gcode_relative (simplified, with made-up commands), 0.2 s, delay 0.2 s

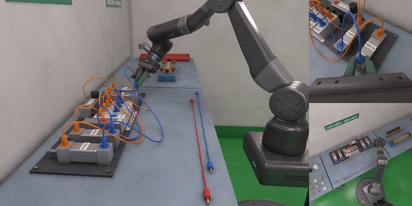R 640 -280 878, 50 41 -76, 64 -77 0, 24. Base. Camera 456 858 1194, 9 -93 -34, -100 -9 -1

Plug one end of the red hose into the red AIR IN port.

G91 G1 X-5.1 Y-4.4 Z17.9 A-1.1 B0.4 C0.5 S24.3
